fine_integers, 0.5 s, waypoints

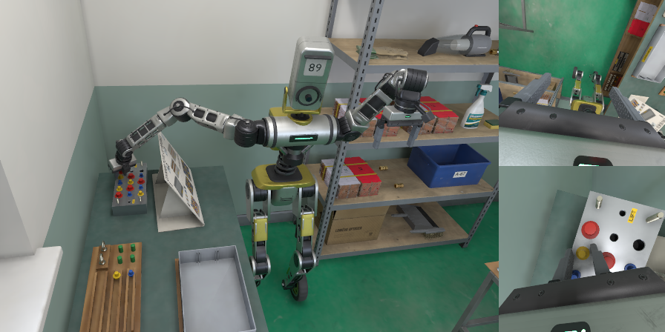R -172 -750 74, -38 -22 -90, -49 87 0, 32. L 437 160 546, 0 0 -100, 0 -100 0, 110. Base. Camera 1326 -537 1109, -80 21 -56, 21 97 7
-17210,-75000,7397,6890,-26095,1637,3214,43719,16035,54561,-31410,5,2,11000,0,0,0

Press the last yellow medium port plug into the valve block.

-13855,-74814,11071,7655,-25913,1827,3214,43719,16039,54560,-31411,4,2,11000,-7,-10,-2
